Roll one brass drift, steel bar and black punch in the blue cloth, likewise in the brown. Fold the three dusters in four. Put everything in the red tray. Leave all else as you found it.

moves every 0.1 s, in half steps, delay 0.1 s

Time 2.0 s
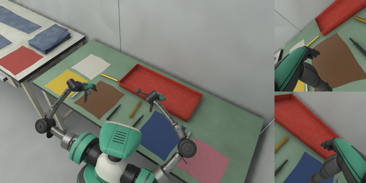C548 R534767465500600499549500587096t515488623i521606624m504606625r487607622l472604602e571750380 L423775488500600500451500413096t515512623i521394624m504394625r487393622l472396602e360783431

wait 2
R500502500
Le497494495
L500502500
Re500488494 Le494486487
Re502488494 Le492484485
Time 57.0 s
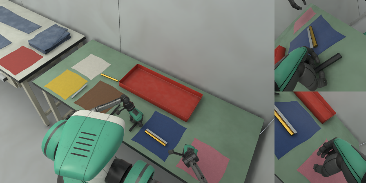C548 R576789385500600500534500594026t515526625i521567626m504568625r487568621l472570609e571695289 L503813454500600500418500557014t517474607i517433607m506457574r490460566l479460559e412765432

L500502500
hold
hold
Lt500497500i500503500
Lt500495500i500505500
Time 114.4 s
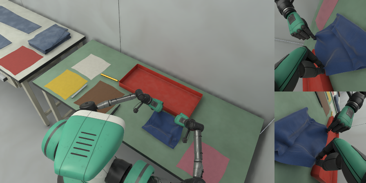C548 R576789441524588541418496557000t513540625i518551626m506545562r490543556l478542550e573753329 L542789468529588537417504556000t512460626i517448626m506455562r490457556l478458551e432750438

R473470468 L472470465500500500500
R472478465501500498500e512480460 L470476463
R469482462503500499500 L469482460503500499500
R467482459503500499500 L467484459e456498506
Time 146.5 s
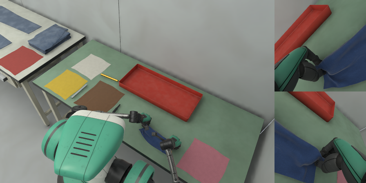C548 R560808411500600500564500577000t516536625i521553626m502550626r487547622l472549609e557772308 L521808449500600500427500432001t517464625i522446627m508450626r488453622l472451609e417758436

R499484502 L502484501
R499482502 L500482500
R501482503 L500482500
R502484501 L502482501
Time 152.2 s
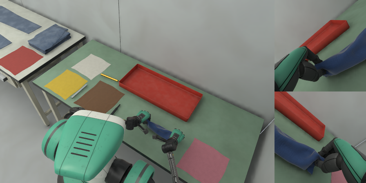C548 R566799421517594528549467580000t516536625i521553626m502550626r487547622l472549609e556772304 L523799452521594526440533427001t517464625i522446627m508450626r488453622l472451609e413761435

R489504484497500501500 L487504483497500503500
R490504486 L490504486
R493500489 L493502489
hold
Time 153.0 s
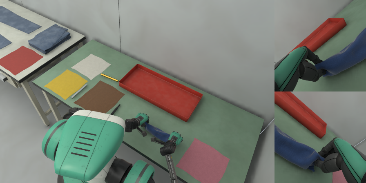C548 R564801418516595527550469581000t516536625i521553626m502550626r487547622l472549609e556772300 L521801449519595524440531427001t517464625i522446627m508450626r488453622l472451609e411761434

R496500494497500501500 L496498494498500499500
R493502489 L492500491497500501500
R491504484495500503500 L490504486497500503500
R489504484494500504500 L489506484494500504500
R489506484492500506500 L487508481494500506500
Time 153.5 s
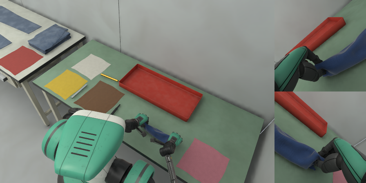C548 R563802416516596525550471581000t516536625i521553626m502550626r487547622l472549609e556771299 L519801448518596523439529426001t517464625i522446627m508450626r488453622l472451609e411762434

R488508485492500506500 L488506485492500506500
R490508486492500506500 L492508487492500506500
R491508489490500505500 L493508489491500508500
R496508492489500507500 L494508492491502508500
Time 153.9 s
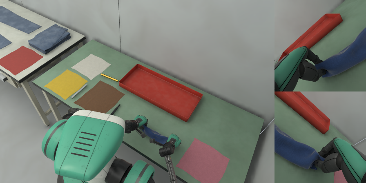C548 R561804413512597519551477583000t516536625i521553626m502550626r487547622l472549609e556771299 L517804444515597518439523425001t517464625i522446627m508450626r488453622l472451609e410762434

R497510497489500507500 L497508497491502508500
R499510497492500506500 L498510499491500508500
R498510499492500506500 L501510498492500506500
R500508500492500504500e508496509 L501508498494500504500
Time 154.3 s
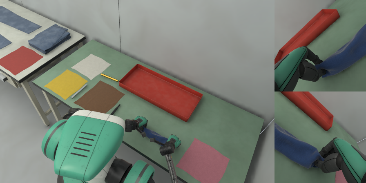C548 R560806412508599513552485584000t516536625i521553626m502549626r487547622l472549609e557771301 L516806443509599512437515424001t517464625i522446627m508450626r488453622l472451609e411762434

R500506500495500503500 L500506500494500504500
hold
R500502500499500502500 L499502497
hold
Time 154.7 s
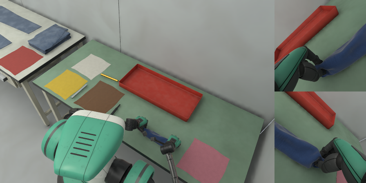C548 R560807412506599509552489585000t516536625i521553626m502549626r487547622l472549609e557770302 L516807443507599508437510423001t516464625i522447627m508450626r488453622l472451609e412762434

hold
hold
R498502499t504538480i497476488m502491494r500502500l500502501 L500504500t503462481i497523489m497510494r500498500l500498501
Rt501518492i499494497m501505499r500509501l496511503 Lt501482493i499506497m496497498r499492501l497487503
Rt499488500i500519501m501522501r498530501l498527502 Lt499513500i501482501m498479500r499474502l498471502
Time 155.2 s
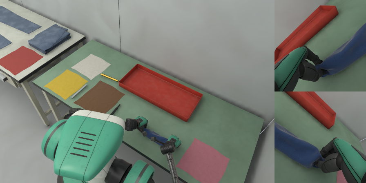C548 R560807412505599509552489585000t516536625i522553627m502550625r487548622l472550610e557770302 L516807443507599508437510423002t516464625i522446627m507449626r488452622l472449610e412762434

Rt499471501i499532500m501528501r498537500l502531500 Lt499527500i499470499m499469501r499466500l500469500
Rt499466500i499529498m502527499r501525499l502522498 Lt499533500i499471498m498475500r500474499l502479498
Rt500480499i499515498r502511498l501513498 L500498500t499523499i499483498m498484499r501488498l502491498
Rt500494499i500504499m501507499l501507499 Lt500507499i500495499r501495499l502494498
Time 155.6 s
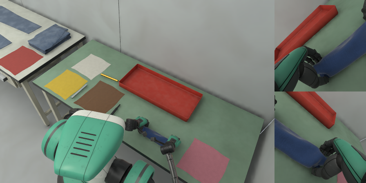C548 R560808412505599509552490585058t515510625i521584626m504581626r487584622l471583610e557770302 L516808443507599508437510423058t515490625i521416626m504419626r487418623l471417611e412762434

Rt500501500 Lt500499500m500497499r501497499
Rt500501500 Li500501500
Ri500499500
Lt500499500
hold
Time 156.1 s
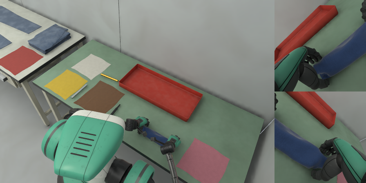C548 R560808412505599509552489585062t515508624i521585626m504585625r487586621l472588610e557770302 L516807443507599508437510423062t515492624i521415625m504414625r488414621l473412609e412762434

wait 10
R503492499 L497486501
R505486497 L492472504e494486511
R506476496 L487462506500504500500e489478515
R508472494 L484462509499508502500
R508468496498498499500 L481462513499514504500
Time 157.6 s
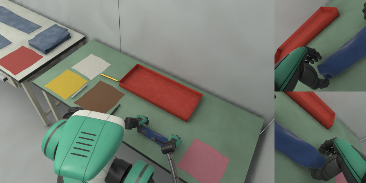C548 R560805411505599509552489585062t515508624i521585626m504585625r487586621l472588610e558769302 L515803444507599508436510424062t515492624i521415625m504414625r488414621l473412609e411760435

R508468496496496501500 L480468514497518503500
R509468499495494503500 L480474516496520505500
R510470501494492504500 L478478520496520505500
R511470504494490504500 L478480520496520505500
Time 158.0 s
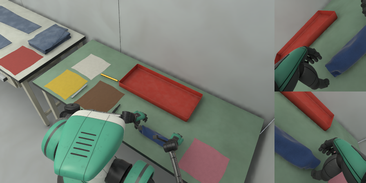C548 R562799411505600507550492586062t515508624i521585626m504585625r487586621l472588610e561767302 L511796446505600505428507431062t515492624i521415625m504414625r488414621l473412609e406755438

R511470506492490504500 L478482522494520504500
R511472506492492504500 L477486524494520504500
R510474508493492502500 L476490526497518503500
R510478508495494503500 L480494521497516503500
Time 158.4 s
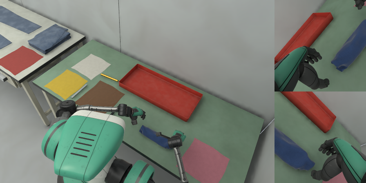C548 R564793412501600503545497589062t515508624i521585626m504585625r487586621l472588610e564764306 L507793451502600502419502442062t515492624i521415625m504414625r488414621l473412609e400750440

R508484507497496503500 L484496516497512501500
R503490503
hold
hold
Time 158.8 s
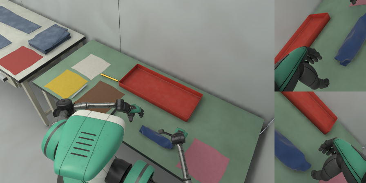C548 R566790413500600500542500591062t515508624i521585626m504585625r487586621l472588610e566763308 L503792454501600500414501449062t515492624i521415625m504414625r488414621l473412609e397748440

L500500500
hold
B500504500
R500500500 B501512499
B502521497
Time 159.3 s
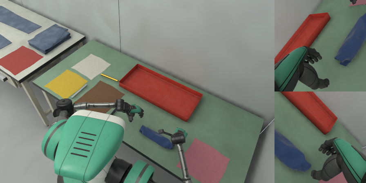C548 R565790413499600500542500591062t515508624i521585626m504585625r487586621l472588610e565763309 L503792454500600500414500449062t515492624i521415625m504414625r488414621l473412609e396748440

L492500504500500500500 B504530496
L494500504 B505538495
B505546495
B505552494
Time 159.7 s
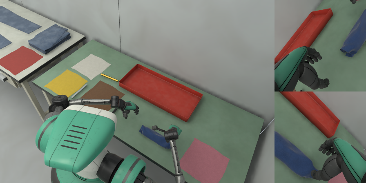C548 R556790420499600500543500590062t515508624i521585626m504585625r487586621l472588610e556763314 L494792462500600500413500450062t515492624i521415625m504414625r488414621l473412609e388748447

B506558493
B507563492
B508567492
B508570492
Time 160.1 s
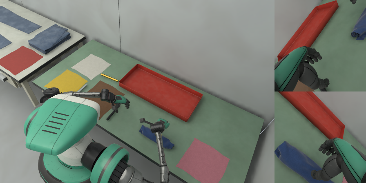C548 R538790431500600500545500589062t515508624i521585626m504585625r487586621l472588610e537763326 L476792475500600500412500452062t515492624i521415625m504414625r488414621l473412609e372748462

B508571492
B508572492
B508572492
B508570491
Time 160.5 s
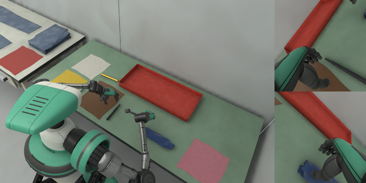C548 R516790447500600500547500588062t515508624i521585626m504585625r487586621l472588610e513763341 L456792492500600500411500454062t515492624i521415625m504414625r488414621l473412609e351748481

B508567492
B508564492
B507559493
L501500498 B506553494
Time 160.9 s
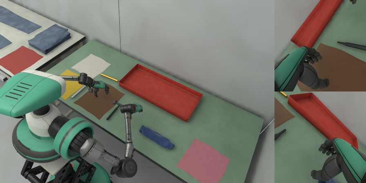C548 R496790462500600500549500587062t515508624i521585626m504585625r487586621l472588610e491763356 L437792508500600500410500456062t515492624i521415625m504414625r488414621l473412609e332748500

B505546495
R503500497 B504539495
B503531496
B502522497
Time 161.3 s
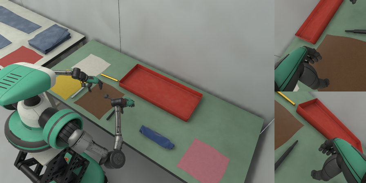C548 R483790472500600500550500587062t515508624i521585626m504585625r487586621l472588610e475763367 L425792519501600500410501457062t515492624i521415625m504414625r488414621l473412609e319748513

B501514499
hold
hold
hold
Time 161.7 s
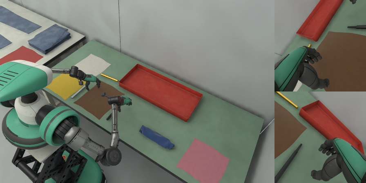C548 R480790475500600500550500586062t515508624i521585626m504585625r487586621l472588610e470763371 L421792522501600500409501457062t515492624i521415625m504414625r488414621l473412609e314748518

hold
hold
hold
hold
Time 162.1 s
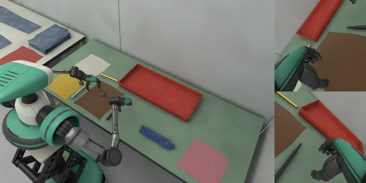C548 R480790475500600500550500586062t515508624i521585626m504585625r487586621l472588610e470763371 L422792522500600500410500457062t515492624i521415625m504414625r488414621l473412609e314748518

hold
hold
Lt500501500i499498500m500502500
Lt500506501i498492501m500516494r500509499l500503501
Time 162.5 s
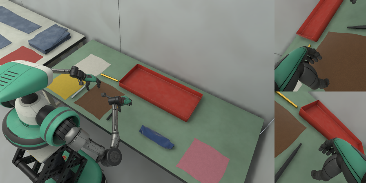C548 R480790475500600500550500586062t515508624i521585626m504585625r487586621l472588610e470763371 L422792522500600500409500457062t515492624i521415625m504414625r488414621l473412609e314748518

Lt500513500i496486500m501533478r500528487l503523499
Lt500517499i495484498m502535461r502542464l507546482
Lt500514498i496489498m502523460r502533452l506543457
Lm501508475r502514462l504519456
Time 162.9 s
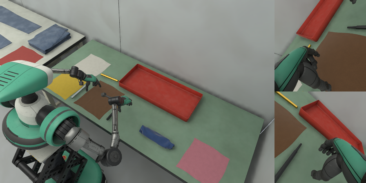C548 R480790475500600500550500586062t515508624i521585626m504585625r487586621l472588610e470763371 L422792522500600500410500457068t515508624i516398625m505452592r489453595l476452599e314748518

Ll500501474
Lm500500496
Lr500500498l500500496
Rt500499500i500502500m500498500 Ll500501497
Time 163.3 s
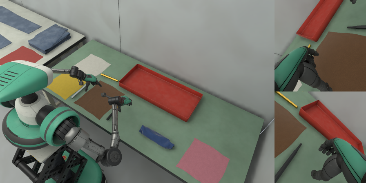C548 R480790475500600500550500586062t515508624i521585626m504585625r487586621l472588610e470763371 L422792522500600500410500457072t515512623i515395624m506456575r490460567l479460563e314748518

Rt500494501i499508501m500485494r500491499l500499500 Ll500500498
Rt499487501i496515500m501467478r501469486l503476499
Rt500483499i495516498m502465461r502456461l507454480
Rt500487498i496511497m501477460r502469450l506456458
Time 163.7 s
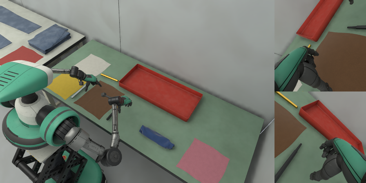C548 R480790475500600500550500586065t515498625i518598626m505558609r488561612l474570610e470763371 L422792522500600500410500457072t515513623i515395624m506456574r490460566l478460560e314748518

Ri498505498m501492475r502488463l506480457
Rl500499475
Rm500500496r500501497l499503490
Rr500500499l500501496
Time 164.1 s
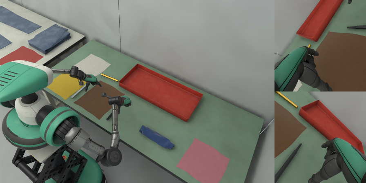C548 R480790475500600500550500586070t515488623i515603624m506544576r490540567l479539564e470763371 L422792522500600500410500457072t515513623i515395624m506456574r490460566l478460560e314748518

R498500499500498500500t500508501i500496501l500499497 Lt500496501i500504501
R498500499500496500500t500514501i500490501l500499498 L496500501500504500500t500490502i500509502
R496498501500490500500t500514499i500489500 L490500503500506500500t500489501i500514501
R491498501500486500500t500511494i500492498 L485498506500508500500t500488500i500514496
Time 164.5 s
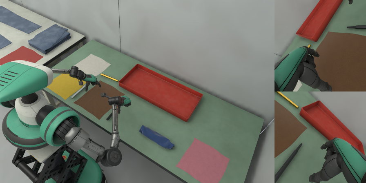C548 R480790475500600500549500587055t515499624i515594626m506544574r490540566l479539560e470763371 L421792522500600500409500459062t515505624i515402625m506456574r490460566l478460560e314748518

R487500500500482500500t500511487i500492490 L483498507500512500500t500490495i500511491
R485500499500478500500t500511485i500489483 L478500507500516500500t500489489i501510484
R485500501500472500500t501510489i501490485 L474502508500518500500t501489484i501510487
R485500501500470500500t501512494i501490492 L472502507500520500500t501490487i501510492
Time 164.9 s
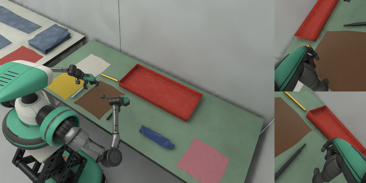C548 R477790475500600500536500593032t516514610i516580612m506544574r490540566l478539560e471762369 L417792523500600500406500467037t515490617i516420612m506456574r490460566l478460560e310747518

R483502501500468500500t501508498i501490498 L473500510500520500500t501489493i501510498
R483502501500468500500i501495499 L473500510500520500500t501490497i501505499
R483504501500466500500t501500500i501495500 L474502508500520500500t501490499i501505500
R485504501500468500500t500499500 L472502507500520500500t500500499i500502499
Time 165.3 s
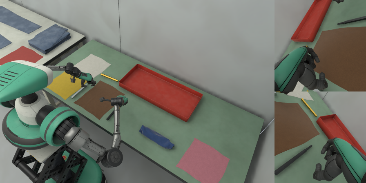C548 R474790475500600500514500599018t517524607i517570607m506544574r490540566l478539560e472760368 L412793525500600500402500481019t517477607i517430608m506456574r490460566l478460560e304744517

R485504501500468500500t500500499 L474502508500520500500t500498498i501507497m500500498r500500498l501500498
R484504503500468500500t500504500 L477502507498522499500t500503500i500502500m500501500r501500500l500501500
R485504501500466500500t500503499i500497499m500500499r500500499 L477504507500522500500t500498500m500500501r500500501
R485506501499468502500t500500501i499500500m501500500r500501500 L477504505500520500500i500501501m500500501r500500501
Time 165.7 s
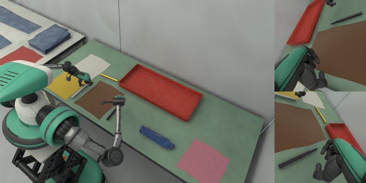C548 R471791475500600500491500600015t517525606i518567608m506544574r490540566l478539560e472759369 L407793527500600500400500496015t517475606i518435607m506457574r491460565l479461559e299742516

R485506501499468502500t500501499i500498499 L477504505500520500500t501490497i502509496m500500498r499500498l501499498
R485506501500468500500t500501500i500501500m500500501 L477504505500520500500t501498500i500500501m500499500r499500500l501500500
R487506502500468500500 L477504505500520500500t500500501m500500501r500500501
R487506502500468500500 L477506505500520500500i499495502l500500501
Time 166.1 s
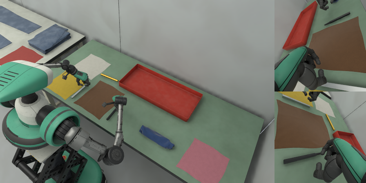C548 R468793476500600500468500595013t517527606i517566607m506544574r490541566l478539560e473759371 L402794528501600501401500510008t518470605i518437607m506456573r490460565l479461559e296741516

R487508502500468500500 L478506503499522502500
R487508500500468500500 L480506504499522502500
R487510502500468500500 L482506502500522500500
R489512501500468500500 L482508504499520497500
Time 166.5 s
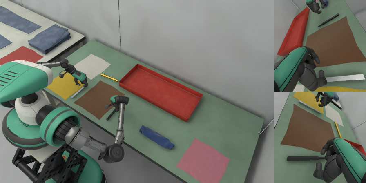C548 R465794476500600500448500585013t517527606i517567607m506544575r490541566l478539560e473760374 L398795529500600500403500525011t517471606i518434608m506457574r490460566l479461560e295741515

R489514502500468500500 L480512502499522497500
R489522502500468500500 L480520502499522497500
R489528502500468500500 L483526501499524497500
R491532501500470500500 L485528501499522497500
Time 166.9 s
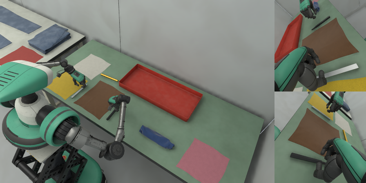C548 R463798476500600500430500571013t517527606i517567607m506544575r490541566l478539560e473761379 L394799529502600499408502540011t517471606i518434608m506457574r490460566l479461560e294742514

R491530501500474500500 L487528500498520499500e506504502
R493528502500478500500 L489526501498516499500
R494522500500482500500 L493520502501514498500
R496516501500486500500 L494514500501510498500
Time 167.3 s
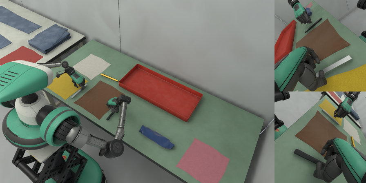C548 R461804477500600500418500557013t517527606i517567607m506544575r490541566l478539560e472764383 L391804529503600498414503552011t517471606i518434608m506457574r490460566l479461560e295743514

R498512499500490500500 L494510498500506500500
hold
hold
hold
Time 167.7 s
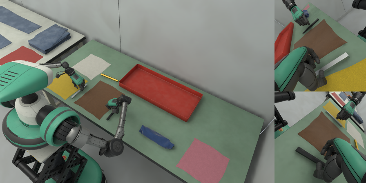C548 R461806477500600500415500552013t517527606i517567607m506544575r490541566l478539560e472764385 L391806529503600498417503555011t517471606i518434608m506457574r490460566l479461560e296744514

R498502499 L500502500
R498508499 L500508500
R499512497 L500512500
R499514497 L501514498
R499514497 L499516497
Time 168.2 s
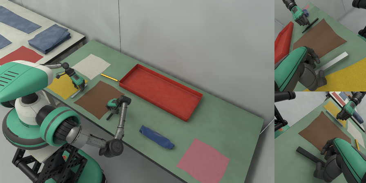C548 R460808477500600500415500552013t517527606i517567607m506544575r490541566l478539560e471765385 L391808529503600498417503555011t517471606i518434608m506457574r490460566l479461560e296745514

R499516497498500499500 L499516497
R499516497 L498516499
R499516497 L500516500
R499512497 L501514498
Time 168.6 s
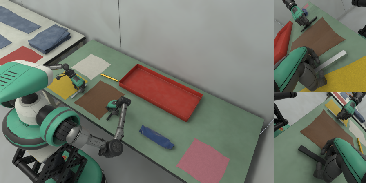C548 R460811476500600500415500552013t517527606i517567607m506544575r490541566l478539560e471765385 L390811529503600498417503555011t517471606i518434608m506457574r490460566l479461560e296746514

R499510497 L501510498
hold
R500502500
hold
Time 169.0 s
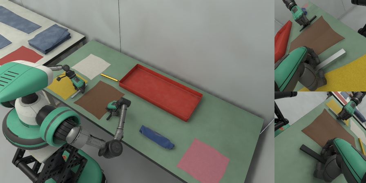C548 R460813476500600500415500553013t517527606i517567607m506544575r490541566l478539560e470766384 L391813528503600498417503555011t517471606i518434608m506457574r490460566l479461560e297747514

hold
Rt501505500i501495500 Lt500495500i500505500
hold
Ri500495500 Li500505500
Ri500495500 Lt500501500i500505500
Rt500501500i500495500 Lt500503500i500505500
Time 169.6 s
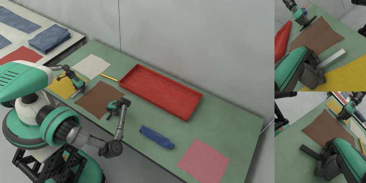C548 R460813476500600500415500552007t518531606i518562608m506544575r490541566l478539560e470766384 L390813529503600498417503555005t517468606i518439608m506457574r490460566l479461560e297747513

Rt500502500i501495500 Lt500502500i500501500
Rt500500499i500499499 Lt501497499i501503498m500500499r500500499l500500499
Rt501504498i501496498m500500498r500500498l500501498 Lt501493497i501505496m500500497r500500497l500500497
Rt500503498i500497498m500500497r500500497l501500497 Lt501490496i502509495l501500497
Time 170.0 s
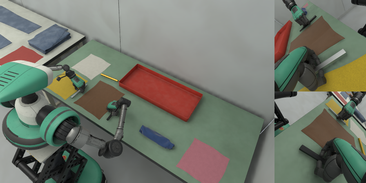C548 R460813476500600500415500553005t518532607i518559608m506544575r490541566l478539560e470766384 L391813528503600498417503555005t517469606i518442608m506457574r490460566l479461560e297747514

Rt500504499i500496499m500500497l501500497 Lm500500497r500500497
Rm500500497r500500497l500501498 Lm500500497r500500497l501499497
Rm500500497 Lt500491496i501509496m500500497r500500497
Ri501496498 Lm500500497r500500497l500500498
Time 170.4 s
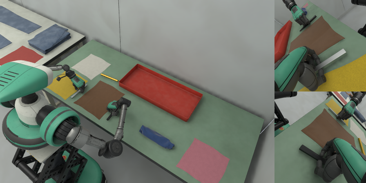C548 R460813476500600500415500553003t518533606i518559608m506544571r490541563l479539556e470766384 L391813528503600498417503555003t518467606i519442608m506457570r490460562l479461556e297747514

Lm500500497r500500497l500500498
hold
Li502509495m500500497r500499498l500499498
hold
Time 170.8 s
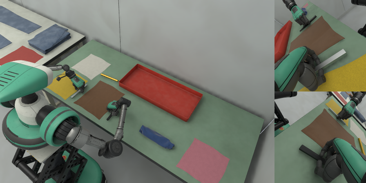C548 R460813476500600500415500553003t518533606i519558608m506544569r490541562l478540556e470766384 L390813529503600498417503555003t517467607i518442608m506457566r490460559l479460553e296747513

hold
Lm500499498r499499499l500499499
hold
hold
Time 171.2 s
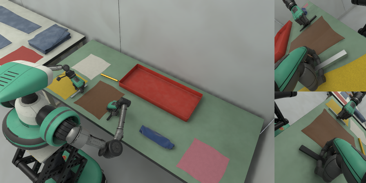C548 R460813476500600500415500553003t518533606i519558608m506544569r490541562l478540556e470766384 L390813529503600498417503555003t518467606i520442608m506456564r490459557l478459552e296747514

R500496500 L500496500m500499500r500499499
R500492500 L500492500
R500486500 L500486500
R500482500t500505498i500495498l501500499 L500482500
